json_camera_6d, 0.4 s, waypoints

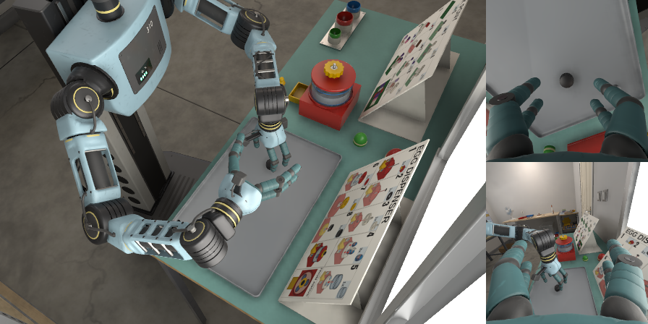R 47 -6 876, 53 -69 49, 84 48 -24, 112, tips 19 -66 131, 19 66 131, -19 66 131, -19 -66 131. L 77 -25 1197, 6 54 84, -47 -72 51, 76, tips 19 46 131, 19 -46 131, -19 -46 131, -19 46 131. Base. Camera 1061, -7 -55 -83
{"right": {"position": [0.047, -0.006, 0.876], "rotation": [0.070, -0.540, -0.839, 0.843, 0.481, -0.239], "gripper": 0.112, "thumb": [0.019, -0.066, 0.131], "index": [0.019, 0.066, 0.131], "middle": [-0.019, 0.066, 0.131], "ring": [-0.019, -0.066, 0.131]}, "left": {"position": [0.077, -0.025, 1.197], "rotation": [-0.881, 0.425, -0.209, -0.470, -0.723, 0.506], "gripper": 0.076, "thumb": [0.019, 0.046, 0.131], "index": [0.019, -0.046, 0.131], "middle": [-0.019, -0.046, 0.131], "ring": [-0.019, 0.046, 0.131]}, "base": [0.000, 0.000, 0.000]}

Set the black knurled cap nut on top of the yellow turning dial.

{"right": {"position": [0.047, -0.007, 0.876], "rotation": [0.071, -0.540, -0.838, 0.843, 0.481, -0.239], "gripper": 0.112, "thumb": [0.019, -0.066, 0.131], "index": [0.019, 0.066, 0.131], "middle": [-0.019, 0.066, 0.131], "ring": [-0.019, -0.066, 0.131]}, "left": {"position": [0.081, -0.002, 1.231], "rotation": [-0.880, 0.426, -0.210, -0.470, -0.722, 0.507], "gripper": 0.050, "thumb": [0.019, 0.031, 0.131], "index": [0.019, -0.032, 0.131], "middle": [-0.019, -0.032, 0.131], "ring": [-0.019, 0.032, 0.131]}, "base": [0.000, 0.000, 0.000]}
